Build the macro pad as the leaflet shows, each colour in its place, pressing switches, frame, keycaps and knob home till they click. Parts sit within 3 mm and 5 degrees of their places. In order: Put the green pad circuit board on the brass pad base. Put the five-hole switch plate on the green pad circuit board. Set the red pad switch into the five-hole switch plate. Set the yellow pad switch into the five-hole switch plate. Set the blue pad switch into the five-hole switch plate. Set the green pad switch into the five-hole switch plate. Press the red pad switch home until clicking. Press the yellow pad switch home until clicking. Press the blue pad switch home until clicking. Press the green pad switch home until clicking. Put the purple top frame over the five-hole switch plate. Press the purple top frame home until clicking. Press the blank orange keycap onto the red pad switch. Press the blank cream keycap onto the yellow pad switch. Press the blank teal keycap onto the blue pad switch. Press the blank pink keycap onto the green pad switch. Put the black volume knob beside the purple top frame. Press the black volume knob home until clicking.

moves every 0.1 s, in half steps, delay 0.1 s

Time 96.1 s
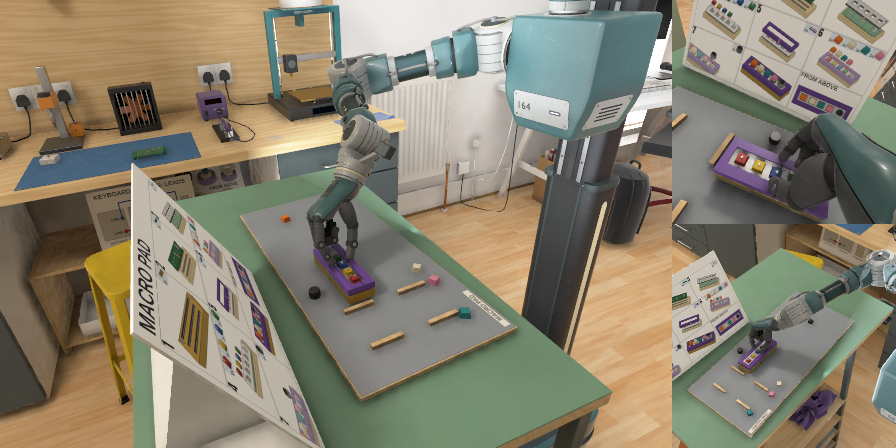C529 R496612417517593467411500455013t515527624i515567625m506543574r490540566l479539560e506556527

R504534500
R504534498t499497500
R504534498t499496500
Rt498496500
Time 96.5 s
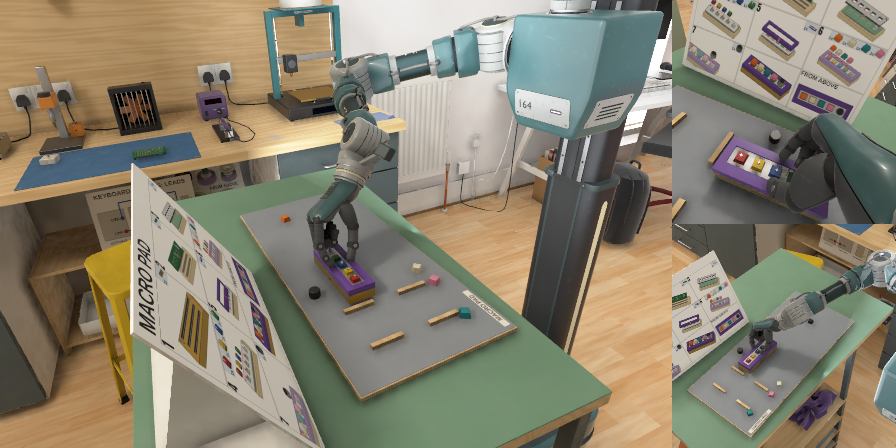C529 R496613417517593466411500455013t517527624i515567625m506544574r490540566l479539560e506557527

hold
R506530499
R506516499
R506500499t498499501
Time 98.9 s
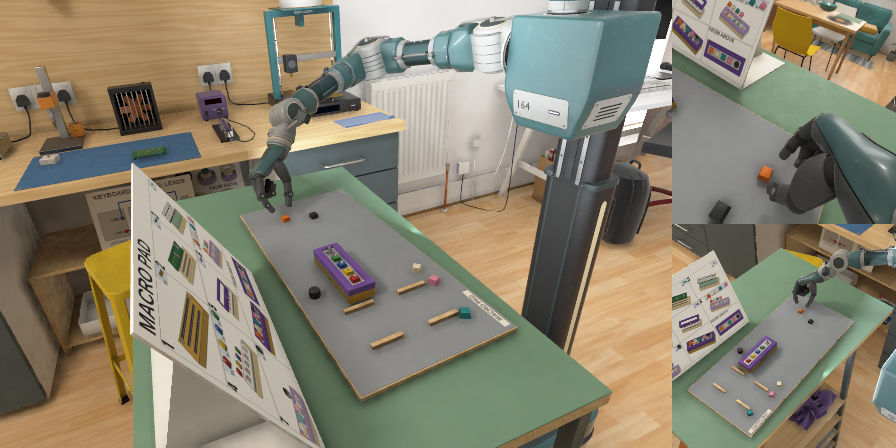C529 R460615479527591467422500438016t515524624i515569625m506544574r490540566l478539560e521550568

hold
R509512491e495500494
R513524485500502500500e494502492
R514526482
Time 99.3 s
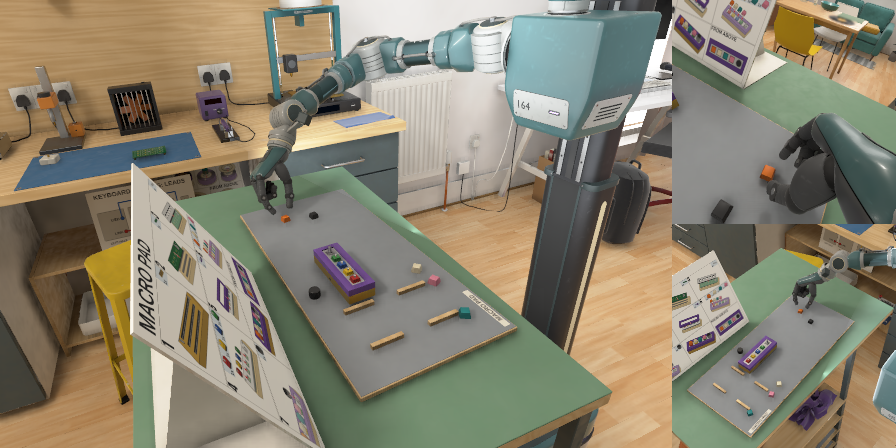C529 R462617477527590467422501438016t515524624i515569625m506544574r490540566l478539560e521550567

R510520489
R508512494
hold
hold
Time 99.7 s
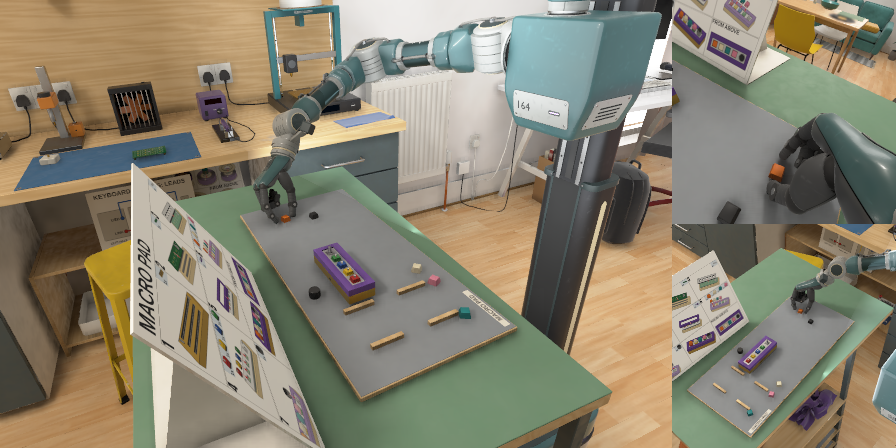C529 R463620476527590467421500438016t515525624i515569625m506544574r490540566l478539560e520551566

R504500498t500503500i500499500
Rt500505500i500496500
Rt500505500
Rt500506500i500496500
Rt500505500i500496500
Rt500506499i500496500
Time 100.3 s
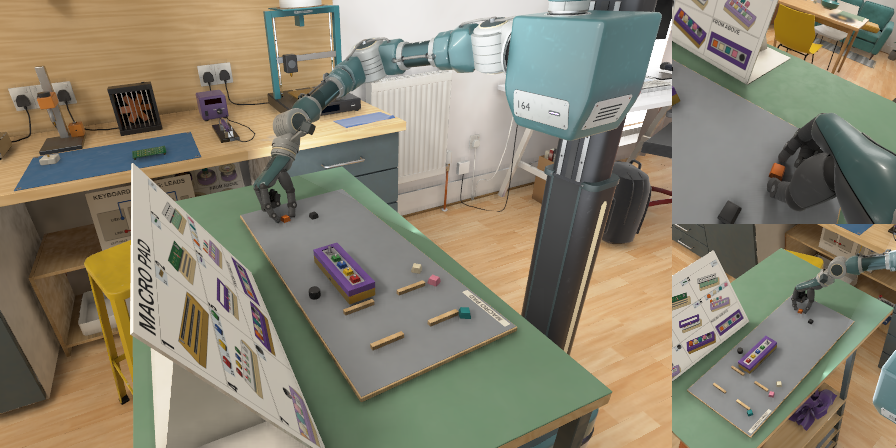C529 R463620476527590467421501438011t515528625i515564625m506543574r490540566l478539560e520551566

Rt499507499i500496500
Ri500496500
Rt499505500i500496500
Rt499502499i500498499
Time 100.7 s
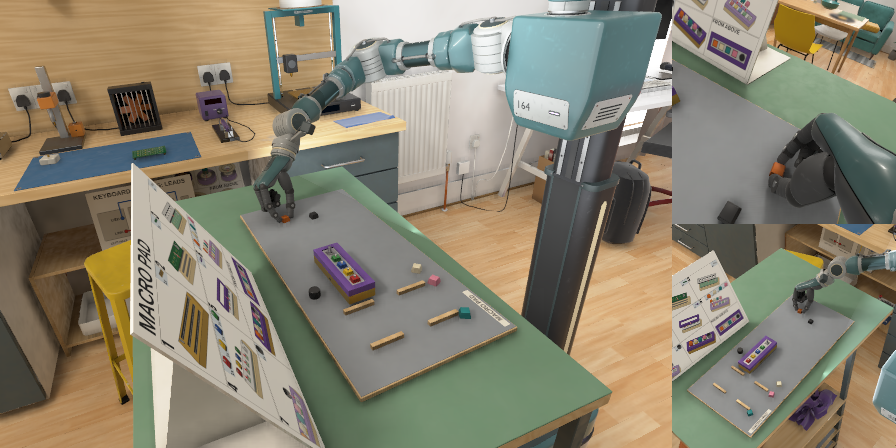C529 R463620476527590467421501438004t516532625i515560626m506543574r490540566l478539560e520551566

Rt500506498i501494498m500500499r500500498l501500499
Rt501511496i502491496m500500497r500500497l501500497
Ri501491497r500500497
Rt500509497i501493498m500500497r500500497l501500497
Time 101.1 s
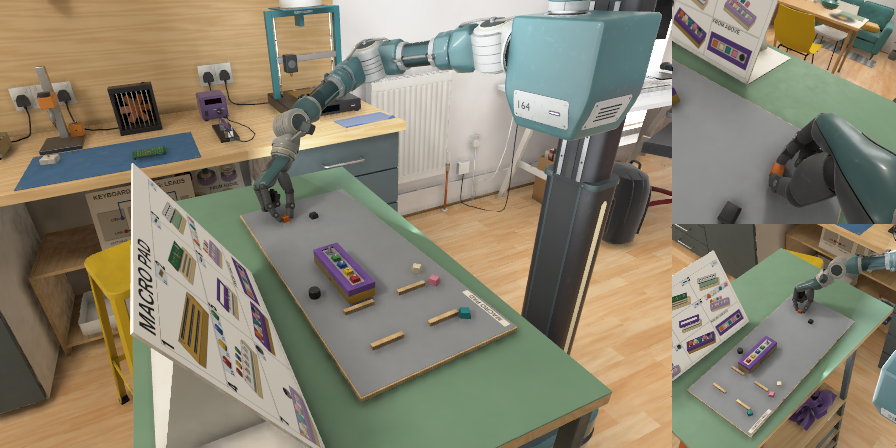C529 R463620476527590467421501438003t516533624i516559625m506544572r490540564l479539558e520551566

Rt499505499i500497499m500500497r500500497
Rt500504499m500500497r500500497l500500498
Rm500500497r500501498l500501498
R504496498t500504499m500500497
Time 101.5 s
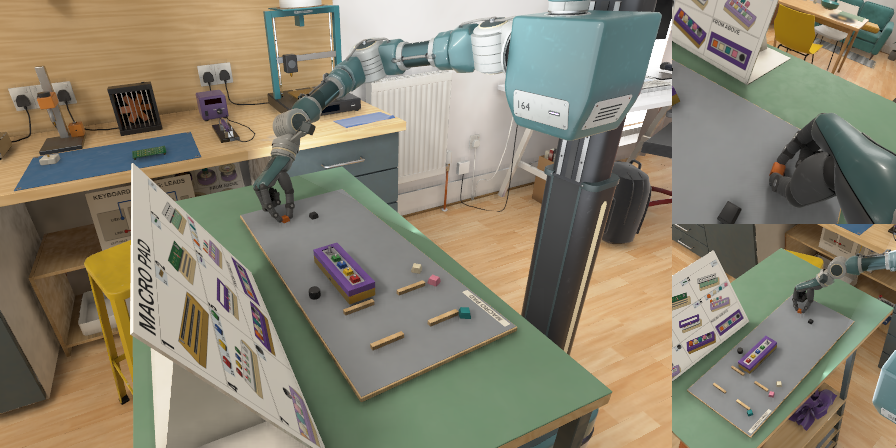C529 R463620476527590467421500438003t516534624i516560625m507544569r490540561l479539555e520551566

R504478498
R505454496
R513434480501502502500
R526432461
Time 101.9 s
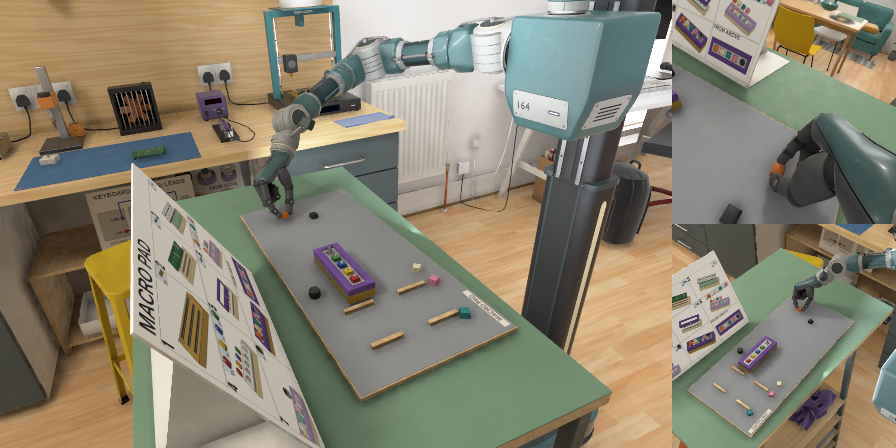C529 R463614475526591467421500438003t516533624i516560625m507544566r491541560l479540554e521548567

R541454433500506500500
R550480411500508500500t501505499i501495499r499501499e475484467
R557494401500508500500t501504499i501496499
R557494401500508500500
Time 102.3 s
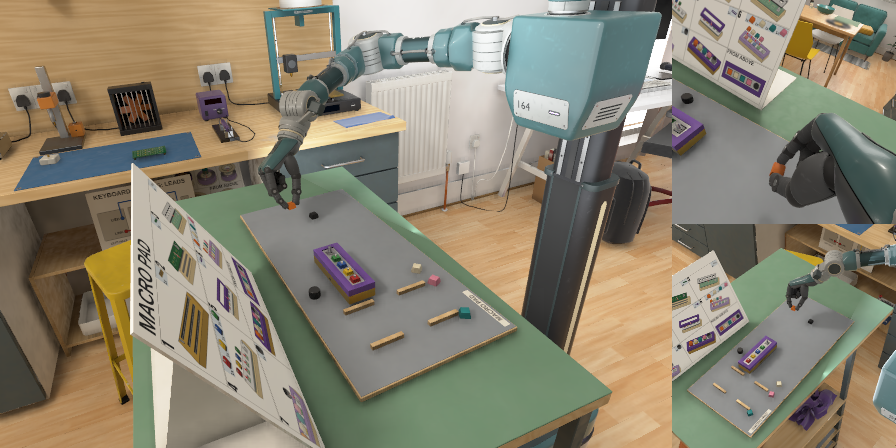C529 R471606461525591466419500442003t516533624i516560625m507544566r490541559l479540554e516544561

R559496405500508500500t500504499
R558494403498508501500i500496499m500500501
R558496403498508501500
R558496403500508500500e471512425
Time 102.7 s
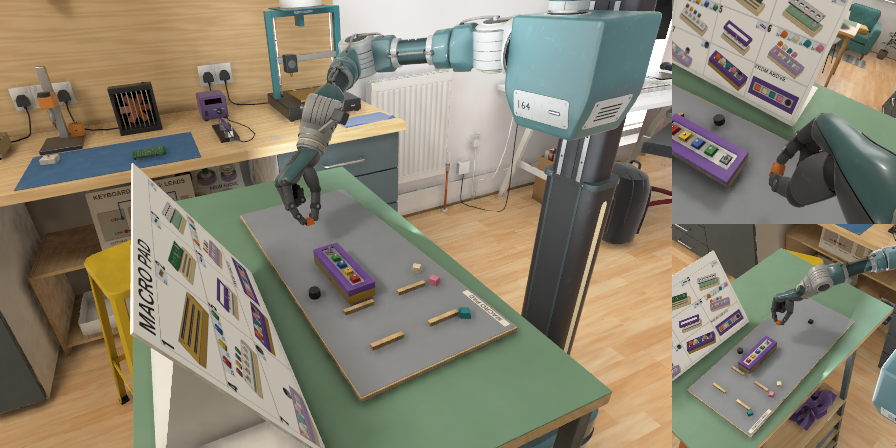C529 R483606440523591465416500446003t516533624i516560625m507544567r490541559l479540554e510548549

R556498404500508500500e473512422
R555498407500510500500e478518417
R552504415500508500500e484522421
R546508425498506501500e489520423
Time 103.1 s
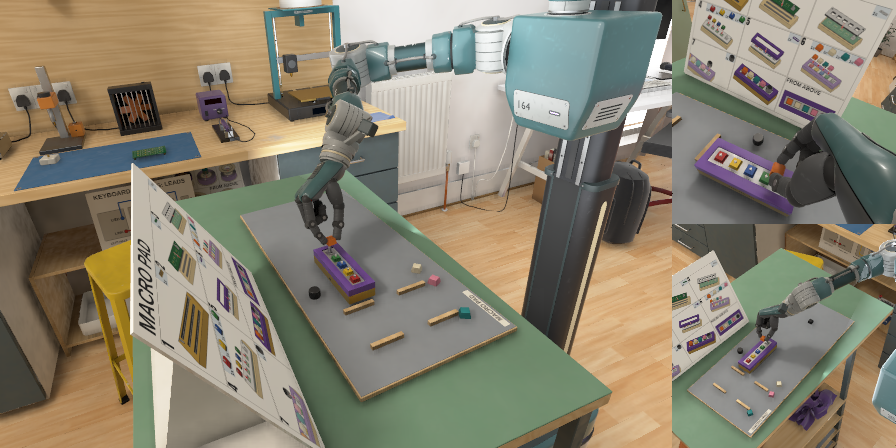C529 R494606420521591463412501452003t516533624i516560625m507544567r490541559l479540554e505551531

R537512440498506501500
R527512456
R517506476500502500500
R507502492
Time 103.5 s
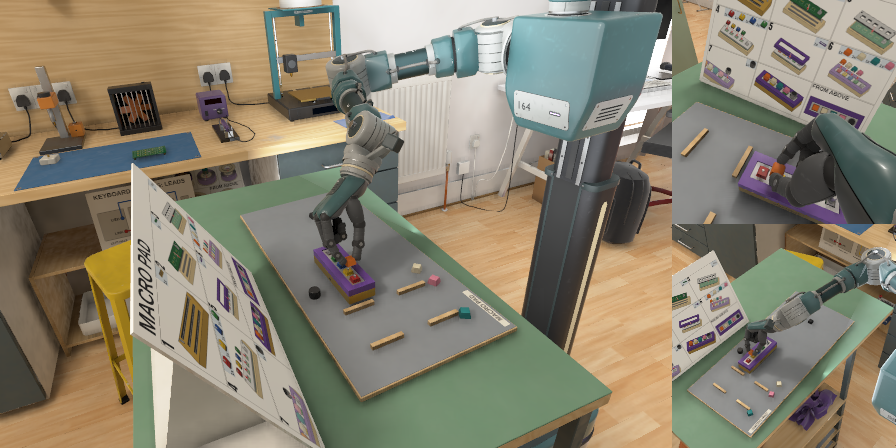C529 R501608409519591462411500454003t516533624i516560625m507544567r490541559l479540554e505554521

hold
hold
hold
R506502488
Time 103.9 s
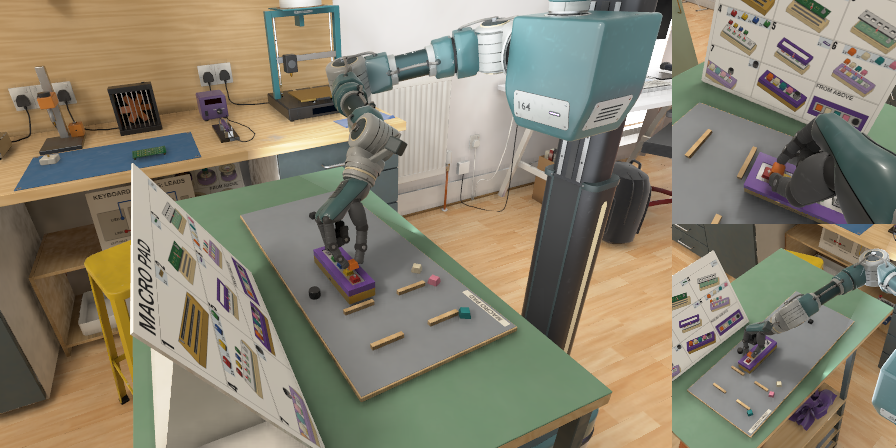C529 R501608409519591462411500455003t516533624i516560625m507544567r490541559l479540554e505554521

R510506480500502500500
R509508482
R504508494
R501506502
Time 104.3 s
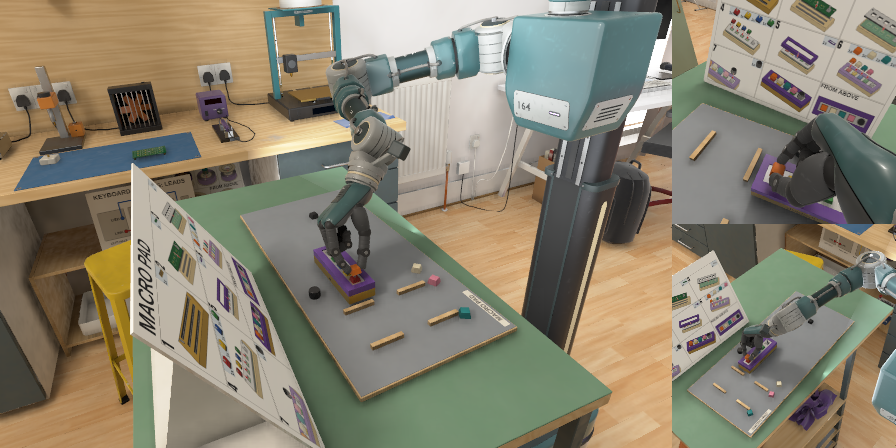C529 R502609406519591462410500456003t516533624i516560625m507544567r490541559l479540554e505556518

R501506502
R504506498
R504508498
R504510498
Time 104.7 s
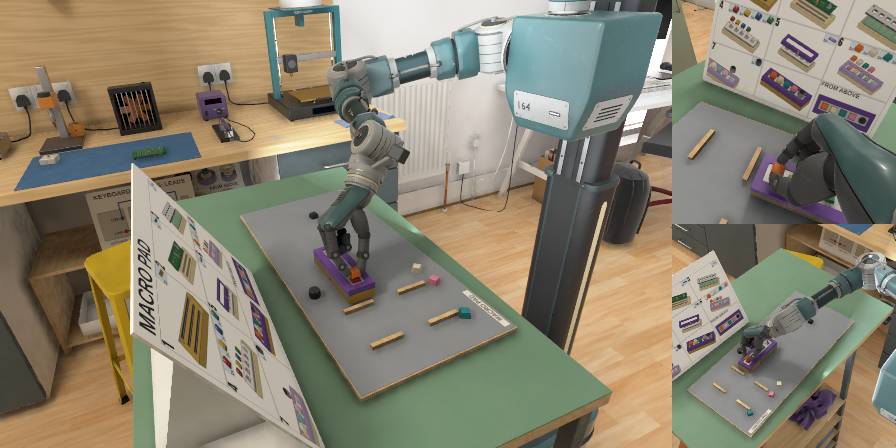C529 R502611406519591462410500455003t516533624i516560625m507544567r490541559l479540554e505557518

R502512499
R502516499t501505499i501495499
R502522499t501506498i501494498m500500499
Rt500508498i501493498m500501498r500501499l500501499
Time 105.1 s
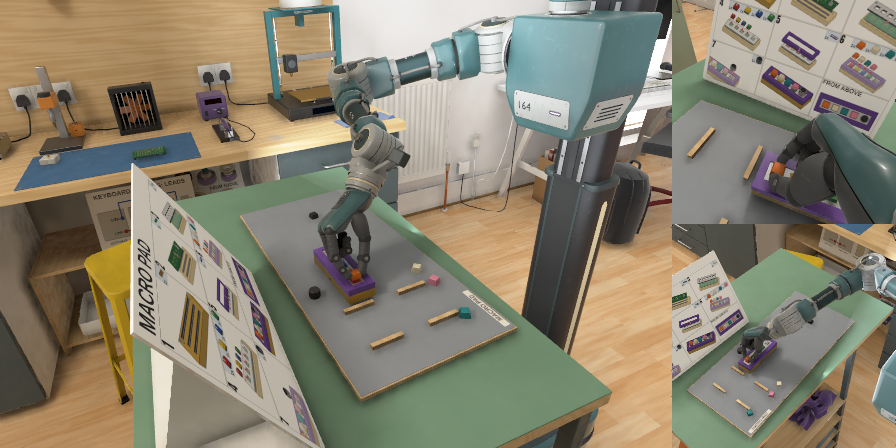C529 R502612406519590462410500456004t517533624i516560625m507544567r490541559l479540554e505558518

Rt499509498i501492498m500501497r500501498l500501498
R504516498t499511497i501491497r500501498
Rt499512497i501490497m500500498r500501498l500501498
R504514500t499509498i501493498
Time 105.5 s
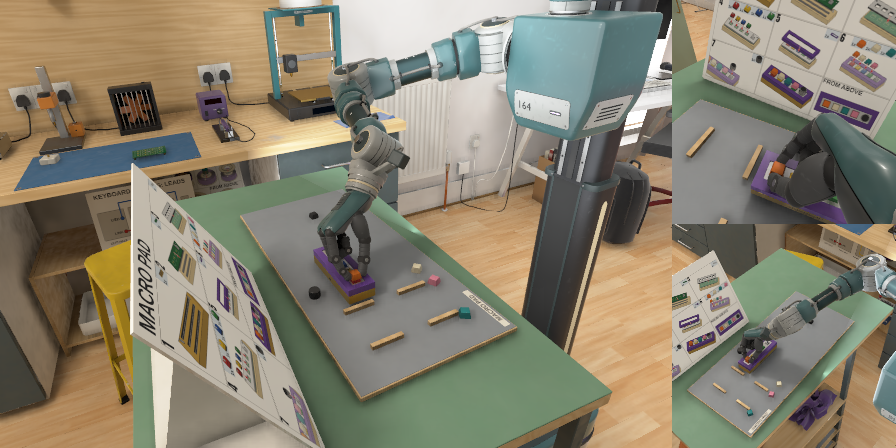C529 R502613406519590461410500455004t517533624i516559625m507545564r490542557l478541552e505558518

R504506500t500503499i501498499m500500501r500500501l500500501e499494498
R504496500t500499500i500501500m500500501
R504494498t500498500i500501500
R504494498t500498500i499502500
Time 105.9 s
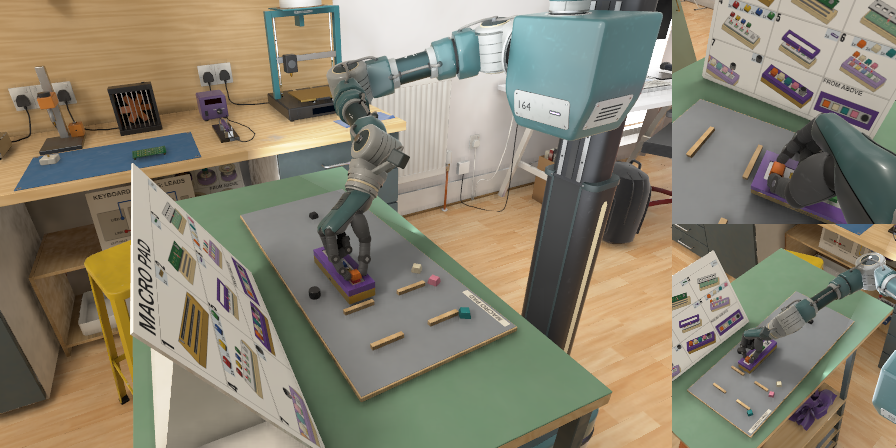C529 R502612406519591462410501456006t517531624i516560625m507545564r490542558l478541553e505557517

R504494500t500498500i499502500
R504490500i500502500
R505476502501502502500t499495500i500506500m500498503r500500502l501498502
R508466503501504502500i500506500m500500504l501499503
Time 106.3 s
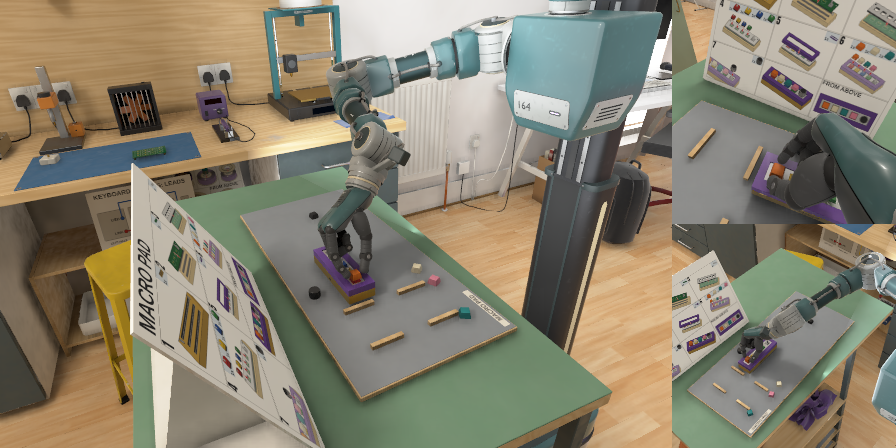C529 R502610406519591462410500456010t517528624i516564625m507544565r490542559l478541553e505556518

R522476509502516499500m499500505r500497504l500500503
R536492518502528499500t499499500m500500503r500498504l500500503
R546502522501534502500i500501500m500500502r500500503e502514486
R547506524501534502500m500500502r500501503l500500502e503514479
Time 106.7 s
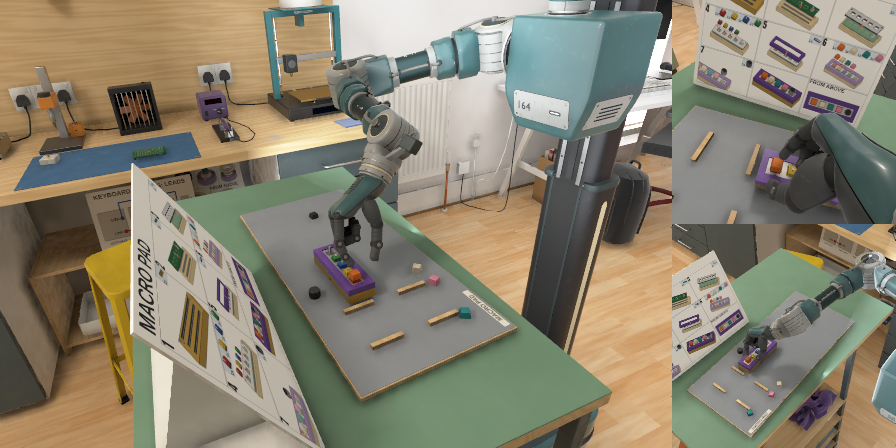C529 R508607410512591460404500472016t516525624i516568625m507544570r490540563l478540557e505556516

R547508524503534501500t499500500m500500502r500500502
R546510522502536499500m500500502l500500501
R544510523502536499500m500500502r500499501
R546510522502536499500m500500502
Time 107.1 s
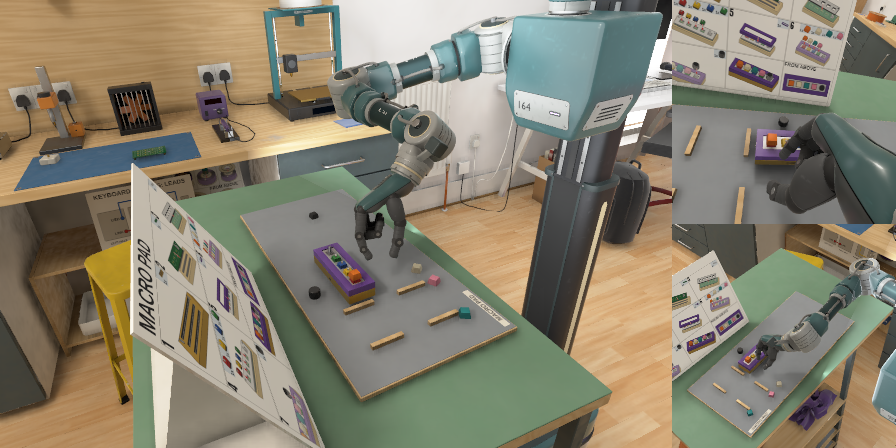C529 R517609415502591460400501497016t515525624i516569625m507544572r490540565l478540558e506561510

R546508522503536501500l501499501e510524457
R549510523503536501500m500500501e513524454
R552516526503534501500e518532456
R553524528502532499500e523540460
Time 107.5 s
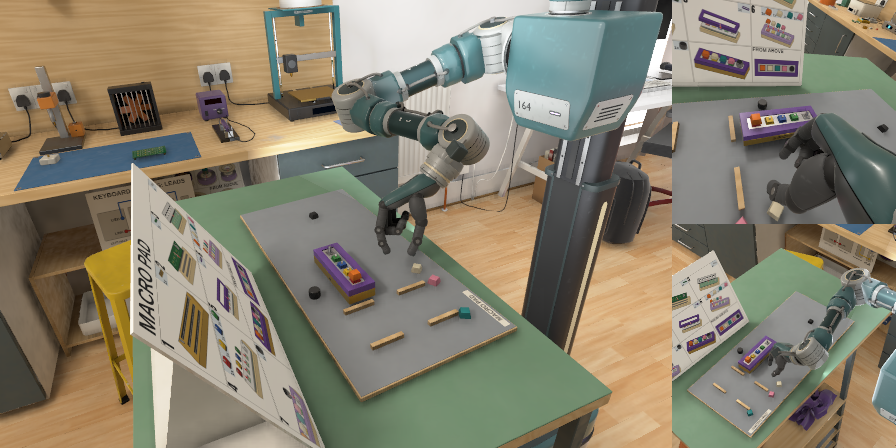C529 R526611420491592461403500522016t515525624i516569625m507544574r490540566l479539559e509567501

R546524522502526499500e517526465
R535520517502518499500e505494469
R520512508502510499500e499482479
Re498488492
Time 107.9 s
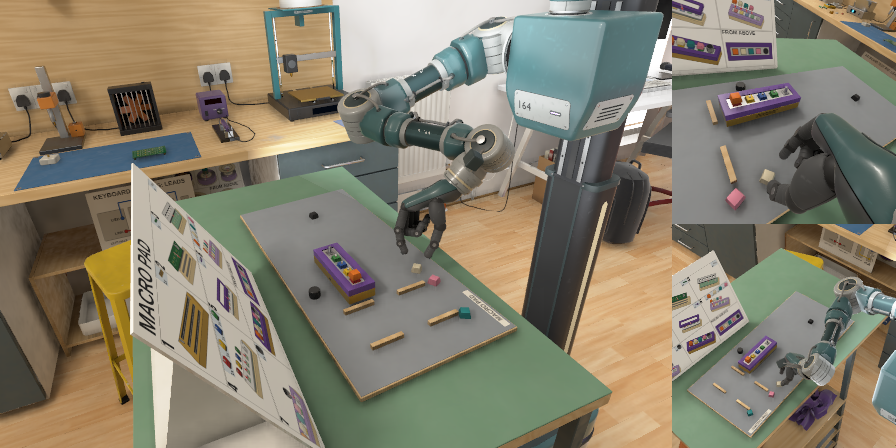C529 R533615424486592464407500536016t515525624i516569625m507544574r490540566l479539559e511568495

R503502501
hold
hold
hold
R500510491
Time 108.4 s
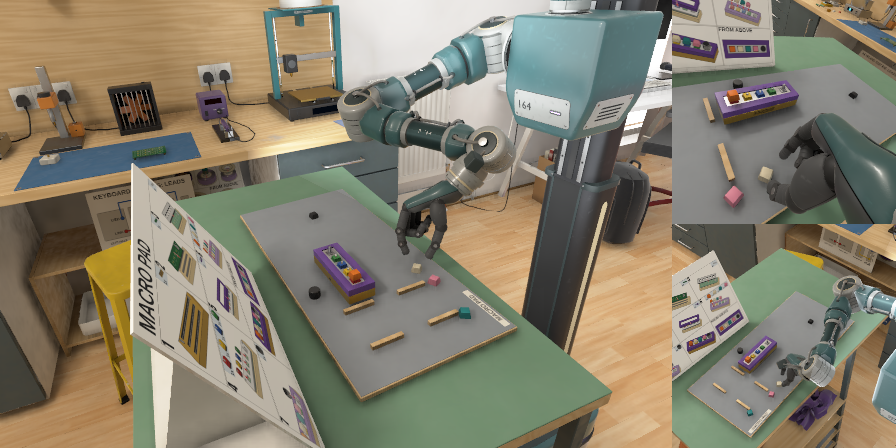C529 R533615425486592464407500536016t515525624i516569625m507544574r490540566l479539559e511568495

R498522483
R498526483
R499522489
R500512496
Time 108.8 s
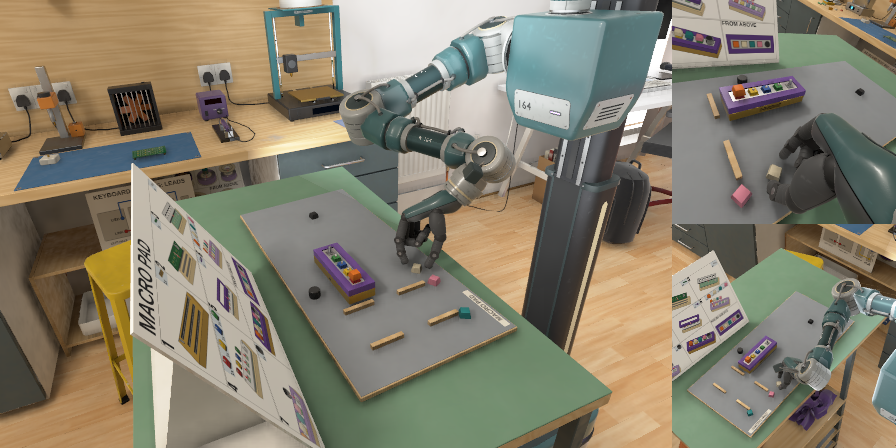C529 R532620422486592464407500536016t515525624i516569625m507544574r490540566l479539559e513570494

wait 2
R504500498t500503500i499499500
Rt500505500i499497500
Rt500505500
Rt500505500i500496500
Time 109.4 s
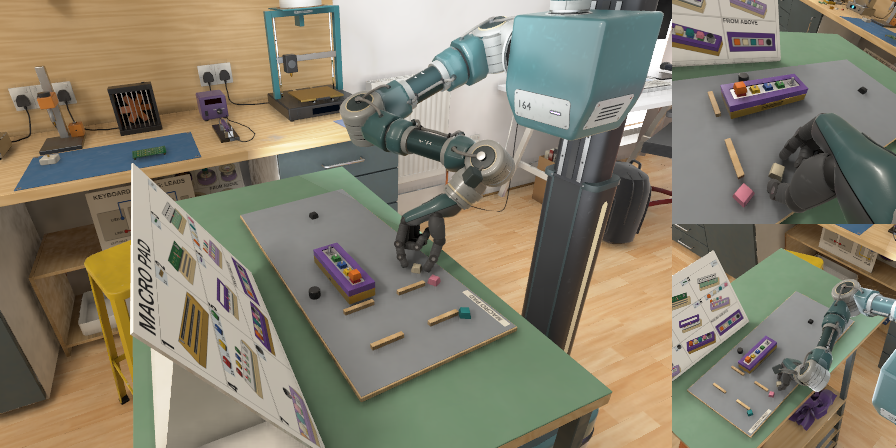C529 R532620422486592464407500536012t515528625i515567625m507544574r490540566l479539559e513570494

Rt500505500i501496500
Rt500505500i501496500
Rt500505499i501496500
Rt500505499i500496500
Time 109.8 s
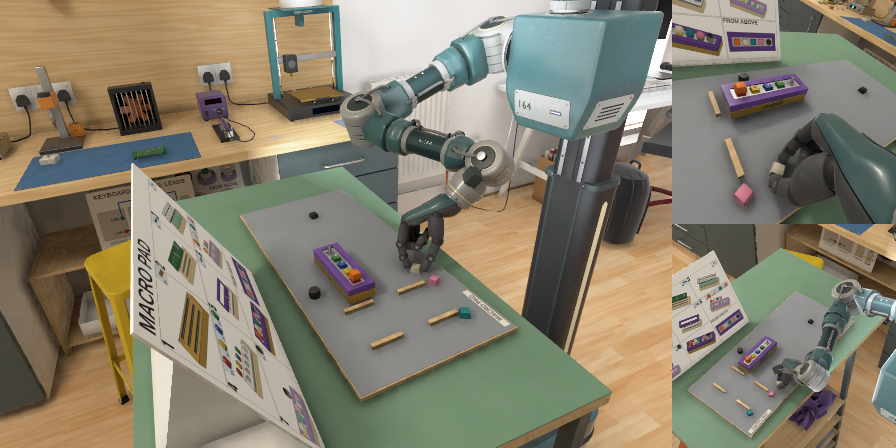C529 R532620422487592464407501536005t515533625i516563625m507544574r490540566l479539559e513570494

Rt500503500i500498500
Rt500503499i500497499
Rt500508497i501493497m500500498r500501498l500500498
Rt501511496i502489496m500500497r500500497
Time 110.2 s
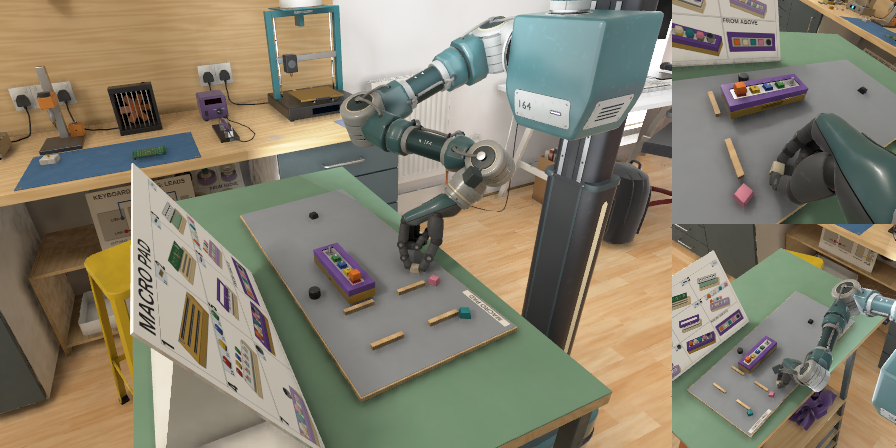C529 R532620422486592464407500536003t515535624i516562625m507544574r490540566l479539559e513570494

Ri501490497m500500497r500500497l501500497
Rm500500497r500500497
Rm500500497r500500497l501501498
Rm500500497r500500497l500500498
